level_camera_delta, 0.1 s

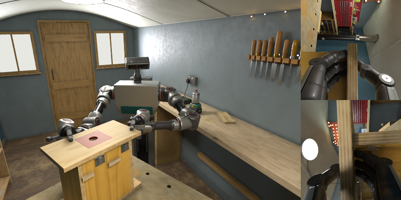R -347 435 778, 46 -7 -88, 3 100 -7, 12, tips 0 -17 144, 23 14 146, 0 14 146, -23 14 146. L -93 435 874, -19 -6 -98, -3 -100 6, 13, tips 0 17 144, 23 -14 146, 0 -14 146, -23 -13 146. Base. Camera 720, -1 30 95, 100 2 0

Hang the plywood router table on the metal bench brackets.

R500489500482500493488t500521490i500488496m500489496r500489495 L500491501483500494488t500480491i500510497m500510497r500509497 B500500500
